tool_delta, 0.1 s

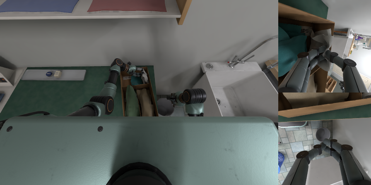R 232 613 213, -5 97 25, 0 -25 97, 0, tips 0 -4 145, 12 5 146, -12 4 146. L 26 662 473, 78 62 13, 60 -79 12, 0, tips 0 10 144, 12 -4 146, -12 -3 147. Base. Head 0 66. Camera 770, 0 91 41, 100 0 0

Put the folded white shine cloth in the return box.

R500500500500500500501t500502500i500499500m500499499 L500490498506501501500t500477487i500520489m500520488 B500500500
